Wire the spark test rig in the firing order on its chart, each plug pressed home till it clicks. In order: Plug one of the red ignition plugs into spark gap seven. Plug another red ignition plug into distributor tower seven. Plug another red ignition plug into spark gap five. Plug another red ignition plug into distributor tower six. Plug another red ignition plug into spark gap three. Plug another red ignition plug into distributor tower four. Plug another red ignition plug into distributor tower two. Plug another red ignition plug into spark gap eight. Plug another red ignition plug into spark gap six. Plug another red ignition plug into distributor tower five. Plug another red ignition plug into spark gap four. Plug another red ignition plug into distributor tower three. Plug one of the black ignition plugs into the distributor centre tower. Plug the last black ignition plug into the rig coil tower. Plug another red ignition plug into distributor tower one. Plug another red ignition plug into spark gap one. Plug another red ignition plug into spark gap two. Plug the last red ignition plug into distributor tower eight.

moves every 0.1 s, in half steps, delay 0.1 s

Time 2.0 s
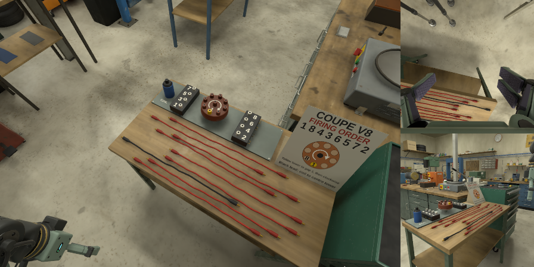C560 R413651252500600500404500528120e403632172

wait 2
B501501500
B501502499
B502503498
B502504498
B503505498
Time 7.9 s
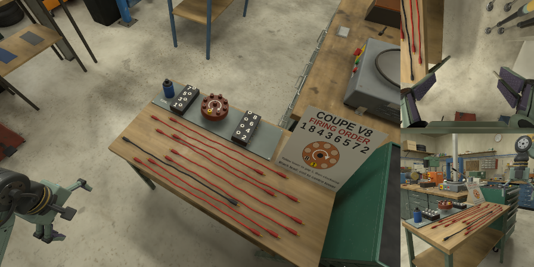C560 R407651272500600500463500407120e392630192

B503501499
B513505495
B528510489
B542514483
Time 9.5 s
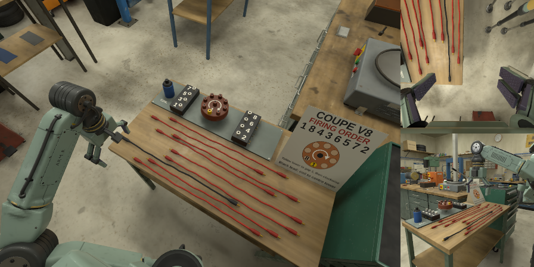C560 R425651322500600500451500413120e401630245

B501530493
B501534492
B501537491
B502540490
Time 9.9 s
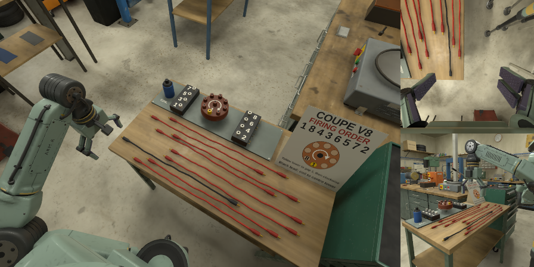C560 R416651329500600500449500414120e391630252

B502541490
B501542490
B501541490
B501540490
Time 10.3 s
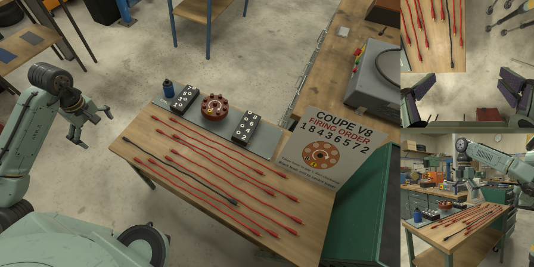C560 R405651339500600500447500415120e378630262

B501537490
B501533492
B500529493
B500524494
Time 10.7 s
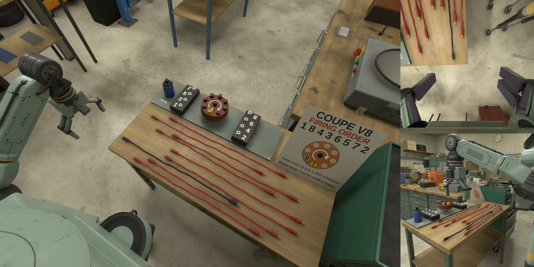C560 R396651348500600500444500417120e367630272

B500519495
B501513497
hold
hold
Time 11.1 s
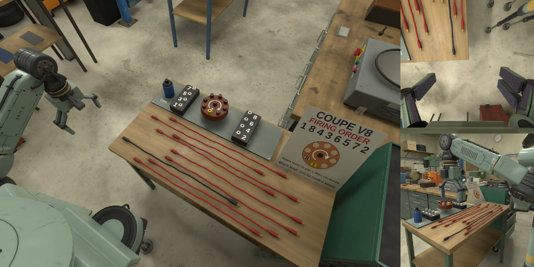C560 R391651352500600500443500418120e360630278

hold
hold
hold
hold
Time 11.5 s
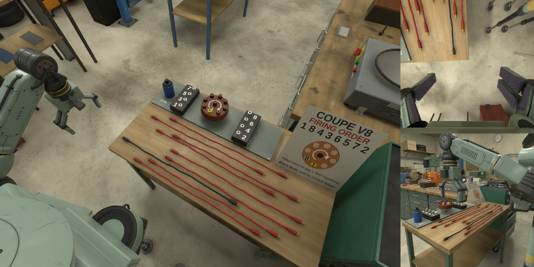C560 R392651352500600500443500418120e360630278

hold
R500500500500534500500e498506502
R500500500500570500500e498506504
R500500500500594500500e500502500
R500500500500608500500e500502500
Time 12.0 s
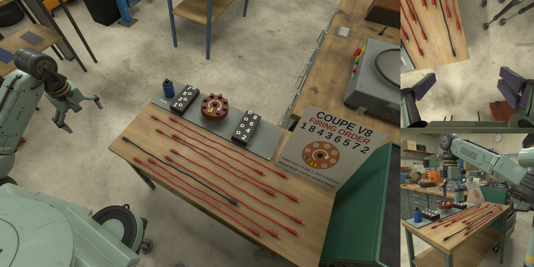C560 R392651352500600500425500434120e360631278

R500500500500614500500e498506504
R500500500500616500500e498506504
R500502500500610500500e500502502
R500500500500596500500e500500500
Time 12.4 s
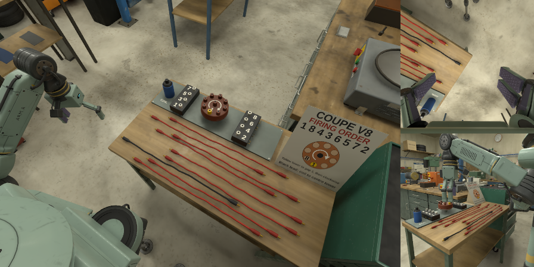C560 R392651352500600500401500510120e360632279

R500500500500560500500
R500500500500522500500
hold
hold
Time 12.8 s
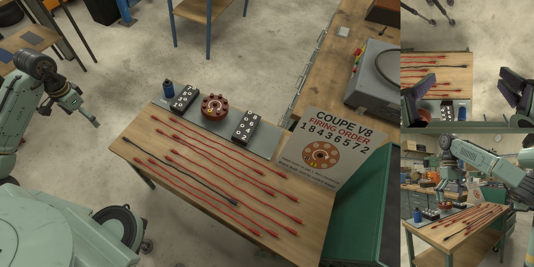C560 R392651352500600500416500554120e360633279

R500504500
R500518500e502512496
R500534500e502530496
R500546500e500544498
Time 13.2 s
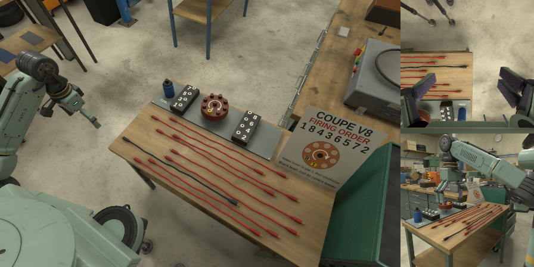C560 R392654352500600500416500554120e360633279

R500552500e498548500
R500552500e498548500
R500544500e500544500
R500534500e502538502
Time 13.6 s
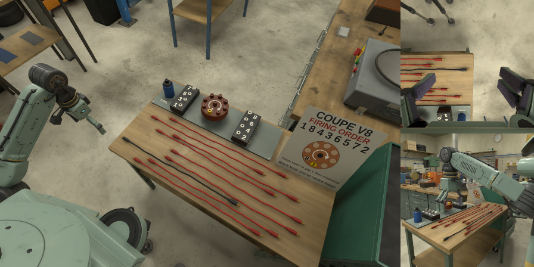C560 R392665352500600500416500554120e359643278

R500516500e504522502
hold
hold
hold
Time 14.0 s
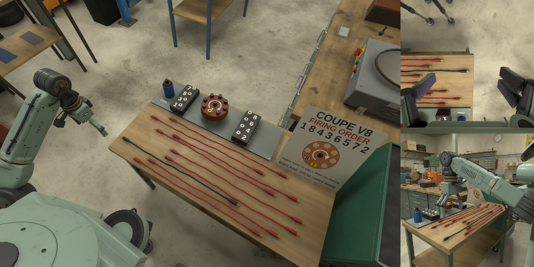C560 R392668352500600500416500554120e360649279

hold
R519504510502492498460
R540508522506482497460
R568512538510472497460e512486523
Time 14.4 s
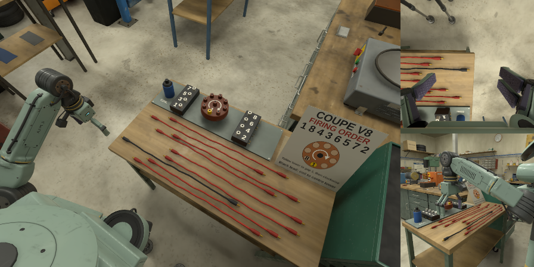C560 R394668354501600501413500550118e360648279

R587514550513462495460e516490540
R604518557515454496460e521492552
R610522560517448496460e528494561
R608524558514444498460e532504576
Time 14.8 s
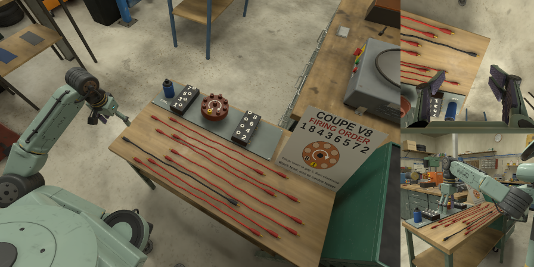C560 R414672364502599511403499523086e364646288

R606528558512440499460e541506585
R599532555510438499460e549510590
R591532550508438501463e557500583
R585532549506438501500e567484572
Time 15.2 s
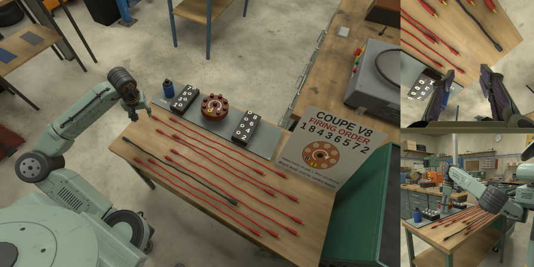C560 R436678375495598518403499478050e373647305

R581532547504440500500e572478564
R578536545502438500500e576484562
R578542545502438500500e580492561
R570554542502444500500e572506556
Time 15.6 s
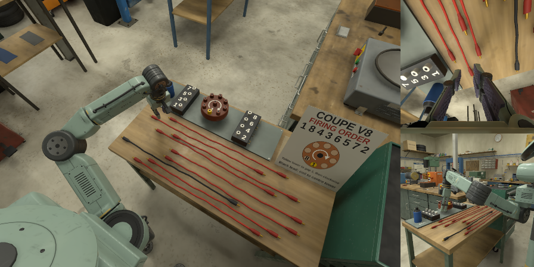C560 R454686384486598515422499437026e390643320

R561562535502452500500e561516549
R536560522502470500500e533520530
R511548507
R498528500
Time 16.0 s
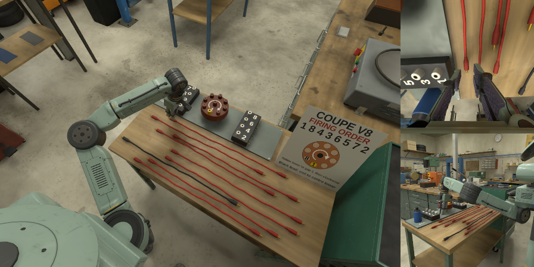C560 R465698390482598511444499417026e403645330

R498514500
R500508502
hold
hold
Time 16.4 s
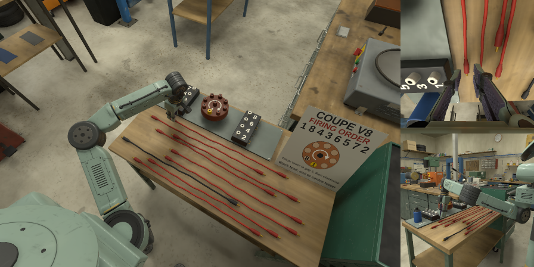C560 R464701390482598512443499418026e402648330

hold
R500518500500498498500
R500538502500494498500
R502548504500492500500
R504544504500494500500e501516508
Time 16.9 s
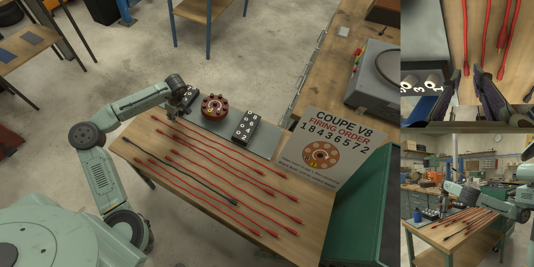C560 R464705390483598511445500417026e402650331

R502530502e500508504
R500514500500500500474
R500506500
hold
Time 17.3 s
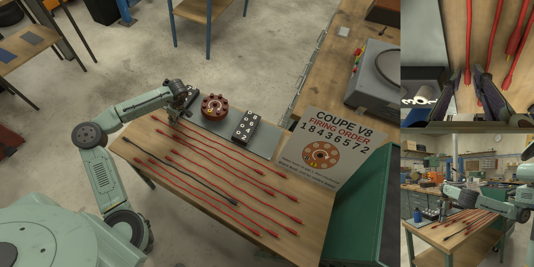C560 R465711391482598511447500415026e402652332

hold
hold
hold
hold
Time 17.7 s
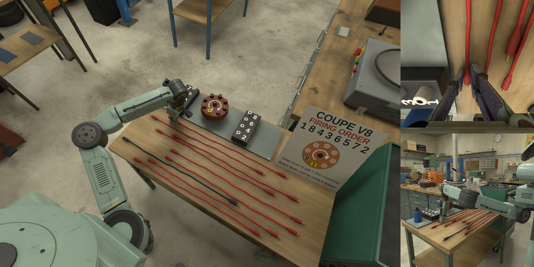C560 R465711391482598511447500415014e402652332

hold
R500482502
R500458502500498498500
R494424499497496492500
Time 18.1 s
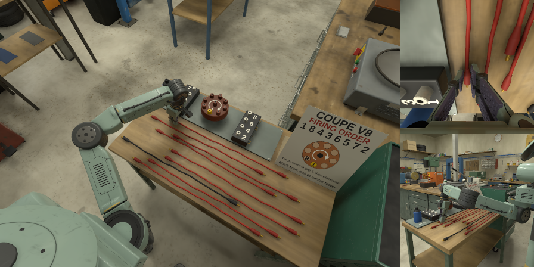C560 R465710391482598511447500415014e402652332

R490404497490492481500e492472483
R485402494483484468500
R479412494479480455500
R475424493477478449500
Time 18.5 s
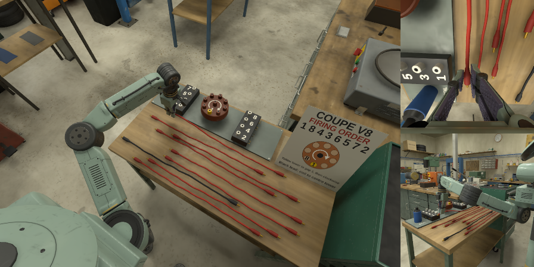C560 R463692391495600504453501412014e400647329

R475432493478476447500
R477440491479476448500e456526479
R477446491484476446500
R477448493488474446500
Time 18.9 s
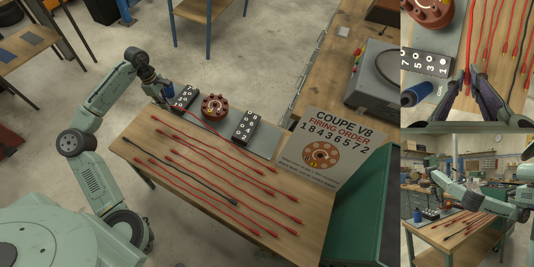C560 R458677389532594490468500405014e391652326

R478452496490474447500
R482462498492472447500
R484470500496466447500e436564455
R487480505499462452500e434566441
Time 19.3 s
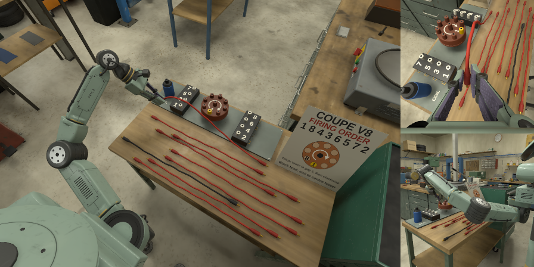C560 R453667388567574492488501401014e379662319

R491490509503458456500
R498508518506454462500
R503522525507450471500
R512536534507446477500e462538438
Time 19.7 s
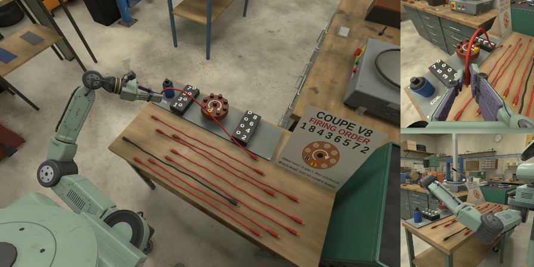C560 R452665390585549517519500402014e366676307

R520546542508444483500e468510440
R532552554510446485500e482480462
R545550563509452487500
R552538558509468491500e517410514
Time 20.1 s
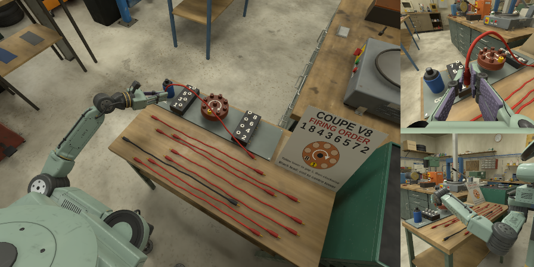C560 R456674399578535552556500417014e360679297

R549524548507482495500e534368520
R543520545507488495500e553356528
R549516553506492497500e564390545
R554514560504496496500e564444561
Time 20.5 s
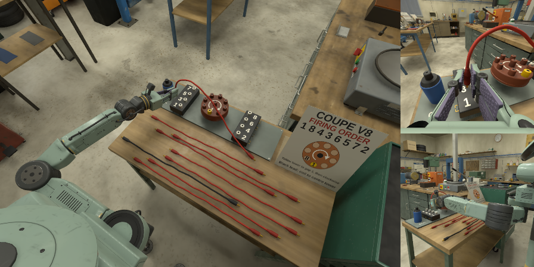C560 R467680410570528566569499427014e366656301

R558512561504500498500e557480566
R554510556504500498500
R551510550504502498500
R545514545504502498500
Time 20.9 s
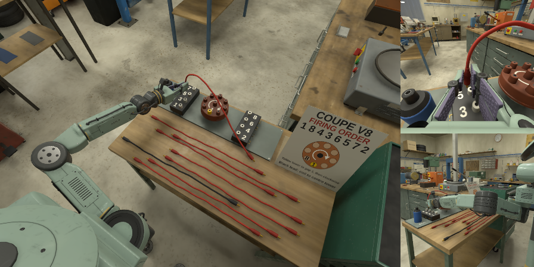C560 R478682423570524567569499428014e378651314

R536518536
R527520525502500500500
R515516514
hold
